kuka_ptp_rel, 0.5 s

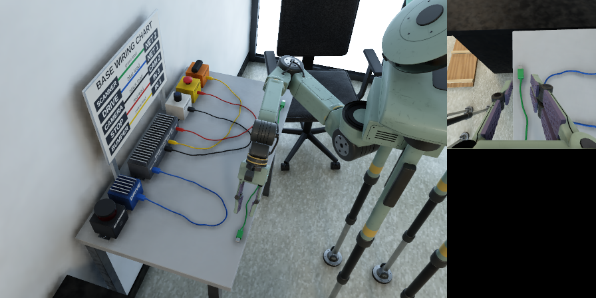R joints 46 93 -78 141 -84 60 9, 502 266 83, 2 58 -81, 100 -4 0, 34. Torso joints 600. Base. Camera 350 918 1093, 22 -63 -74, -95 -32 0

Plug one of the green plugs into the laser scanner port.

PTP_REL {A1 -0.95, A2 -0.75, A3 -1.66, A4 -0.65, A5 -0.75, A6 -0.61, A7 -1.73}
